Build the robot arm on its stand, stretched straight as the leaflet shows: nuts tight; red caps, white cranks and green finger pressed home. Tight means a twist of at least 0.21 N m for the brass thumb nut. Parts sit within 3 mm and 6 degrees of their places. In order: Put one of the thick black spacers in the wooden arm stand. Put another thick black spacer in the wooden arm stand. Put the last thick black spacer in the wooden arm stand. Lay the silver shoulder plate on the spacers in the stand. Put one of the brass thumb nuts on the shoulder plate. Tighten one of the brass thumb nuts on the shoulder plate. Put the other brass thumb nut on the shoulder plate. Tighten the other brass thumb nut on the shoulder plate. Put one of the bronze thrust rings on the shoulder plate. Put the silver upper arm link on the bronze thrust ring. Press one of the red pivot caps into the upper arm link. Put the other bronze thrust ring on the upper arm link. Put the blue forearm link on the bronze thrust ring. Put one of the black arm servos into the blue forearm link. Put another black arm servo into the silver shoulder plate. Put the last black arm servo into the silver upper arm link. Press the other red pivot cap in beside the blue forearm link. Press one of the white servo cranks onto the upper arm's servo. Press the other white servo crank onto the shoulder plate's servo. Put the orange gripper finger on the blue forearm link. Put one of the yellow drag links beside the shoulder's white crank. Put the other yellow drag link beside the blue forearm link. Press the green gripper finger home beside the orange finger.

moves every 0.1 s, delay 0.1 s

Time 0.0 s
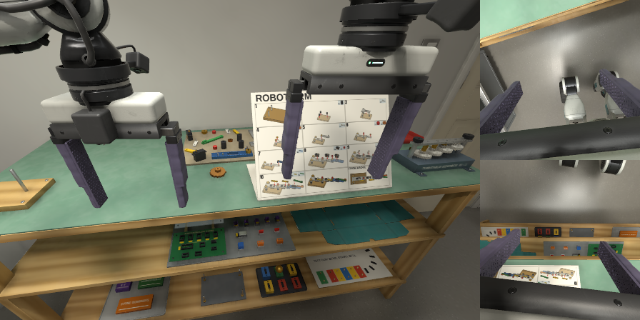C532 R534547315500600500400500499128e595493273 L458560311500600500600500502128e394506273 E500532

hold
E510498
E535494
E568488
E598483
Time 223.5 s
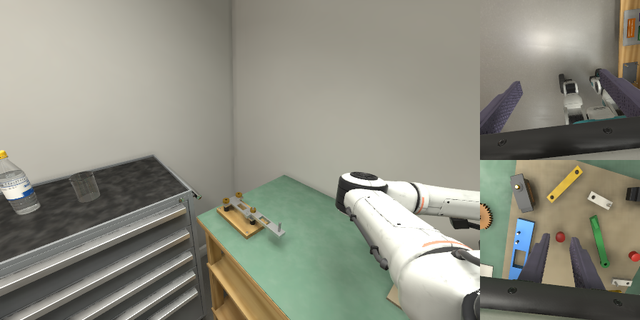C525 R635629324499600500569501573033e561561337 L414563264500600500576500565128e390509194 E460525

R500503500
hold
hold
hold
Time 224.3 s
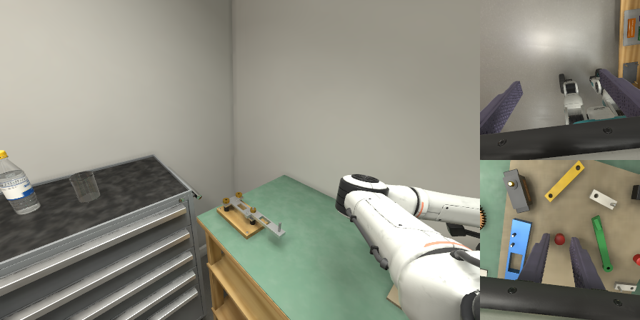C525 R635634324500600500569500573033e561562337 L414564264500600500576500565128e390509194 E460525

R500510500
R500506500
hold
hold
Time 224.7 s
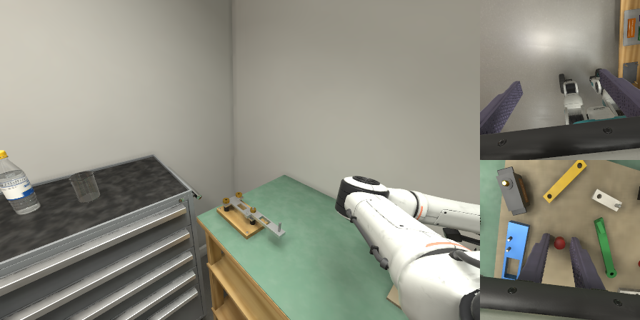C525 R635638324500600500569500573033e561563337 L414564264500600500576500565128e390509194 E460525

R500500500500500500466
hold
hold
hold
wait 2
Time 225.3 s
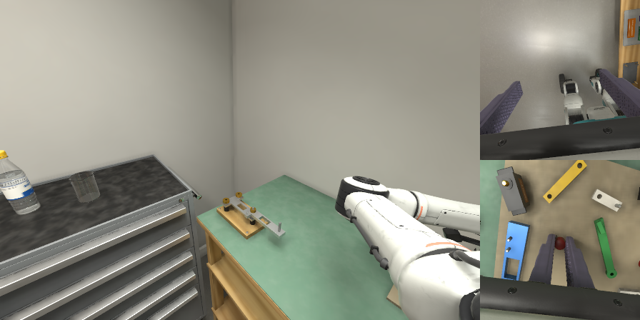C525 R635638324500600500569500573017e561563337 L414564264500600500576500565128e390509194 E460525

R500498500
R500492500
R500486500
R499483500
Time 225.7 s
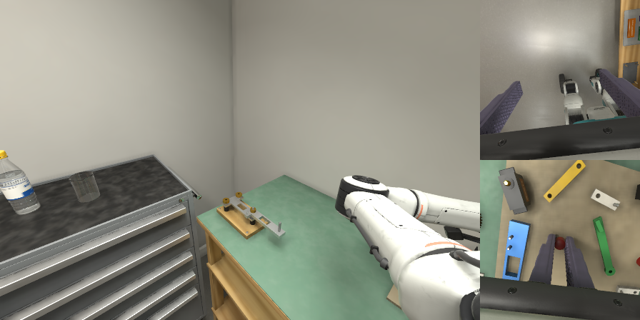C525 R635635324500600500569500573017e561563337 L414564264500600500576500565128e390509194 E460525

R500485500
R500491500
hold
hold
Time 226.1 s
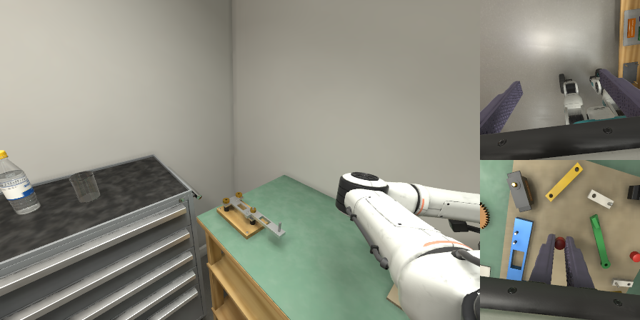C525 R635630324500600500569500573017e561561337 L414564264500600500576500565128e390509194 E460525

hold
R498494501500499500500
R495487503500498500500
R482483511500494500500
R468482519500489500500
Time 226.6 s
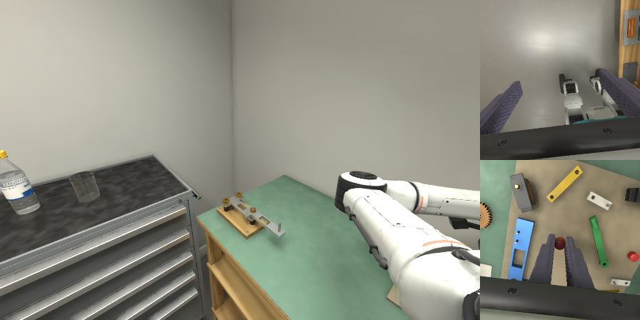C525 R634627325500600500568500574017e560560338 L414564264500600500576500565128e390509194 E460525

R456484526500486500500e455501502
R450488530500484501500
R448490532500482501500
R448491532500482501500
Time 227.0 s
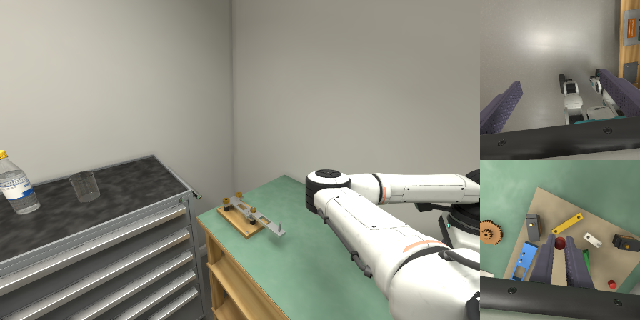C525 R616620335501600500552500586017e541560338 L414564264500600500576500565128e390509194 E460525

R448491531500483501500
R447491531500483501500
R447490532500482500500
R448491532500482500500
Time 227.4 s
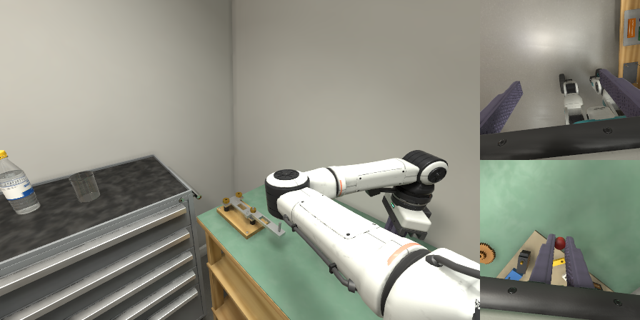C525 R593616349500600500527500596017e520558333 L414563264500600500576500565128e390509195 E460525

R448491532500483501500
R448491532500483501500
R448491531500482501500
R447490531501482501500
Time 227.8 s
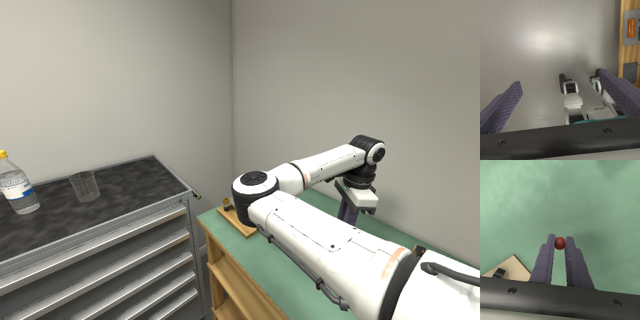C525 R570612363500600500500500600017e505555326 L414563264500600500576500565128e390509195 E460525

R447490532501483500500
R448491532500483500500
R448493532500482501500
R448494532501482501500
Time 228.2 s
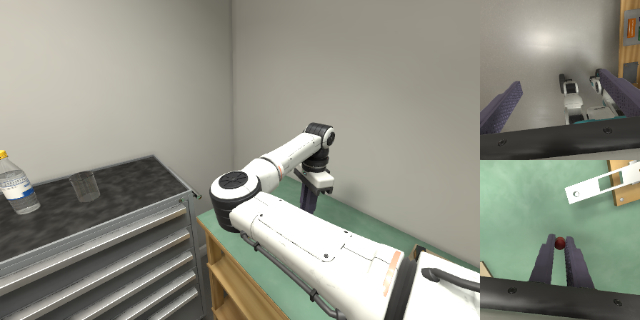C525 R546608376501600499473501596017e497552320 L414563265500600500576500565128e390509195 E460525

R448498532501483501500
R449503531501483501500
R454507528501485501500
R461510524501487501500
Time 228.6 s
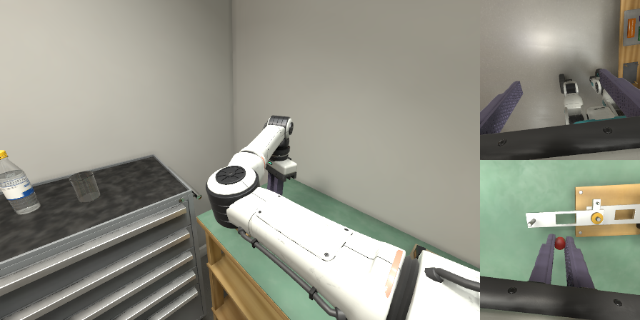C525 R523607389501600499449501586017e497549320 L414563265500600500576500565128e390509194 E460525

R472513518501491501500
R482516512501494501500
R492515507501497501500
R498511502
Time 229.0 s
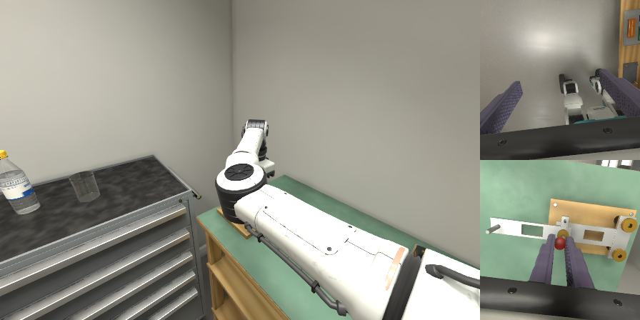C525 R510612397501600500436501577017e500550323 L414563264500600500576500565128e390509194 E460525

R501506500
hold
R500500500
hold
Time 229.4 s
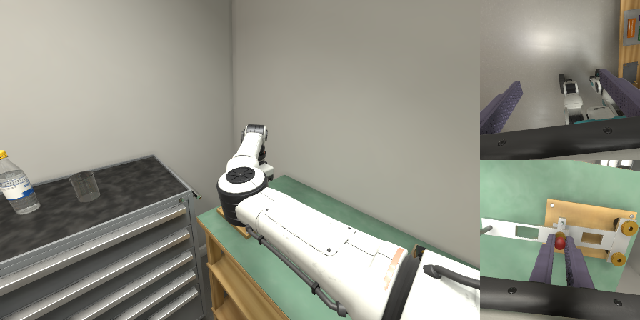C525 R509615398500600500436500577017e500551323 L414563264500600500576500565128e390509194 E460525

hold
R500501500
R500503500
R500504500
R500504500
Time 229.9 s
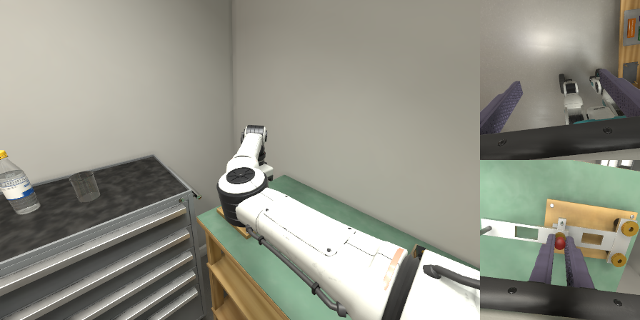C525 R509616398500600500436500577017e501552323 L414563264500600500576500565128e390509194 E460525

R500504500
R500504500
hold
hold
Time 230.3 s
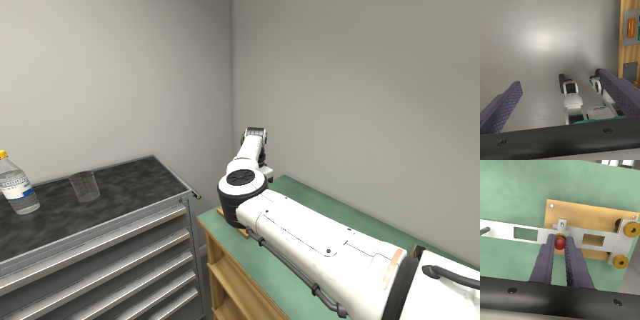C525 R509618398500600500436500577017e501552323 L414563264500600500576500565128e390509194 E460525

hold
R500503500
R500506500
R500508500
R500511500
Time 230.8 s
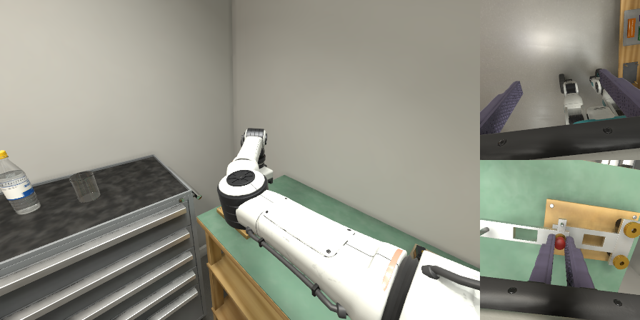C525 R509618398500600501436499577017e501553323 L414563265500600500576500565128e390509195 E460525

R500512500
R500513500
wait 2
R500508500
R500503500
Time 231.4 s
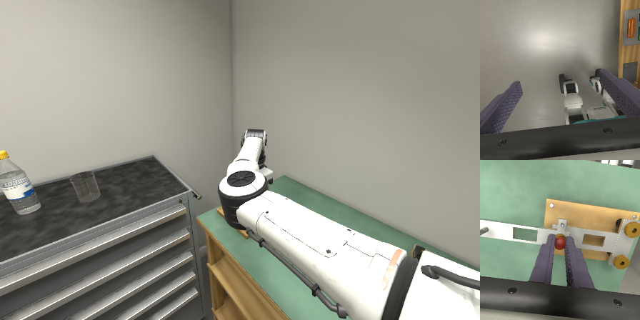C525 R509618398500600501436499577017e501553324 L414564265500600500576500565128e390509195 E460525

R499499500
R499497500
R500496500
hold
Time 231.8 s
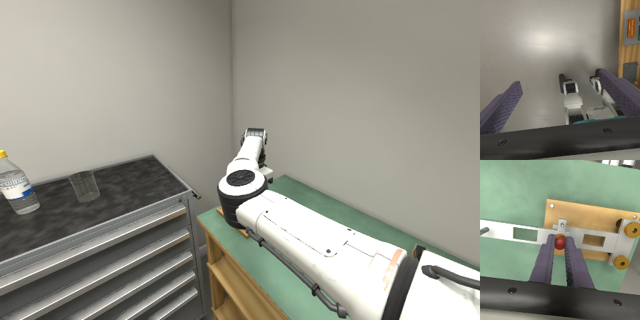C525 R509618397500600500436500577017e501553323 L414563264500600500576500565128e390509194 E460525

hold
R500498500
R499499500500500500510
R499500500500500500509
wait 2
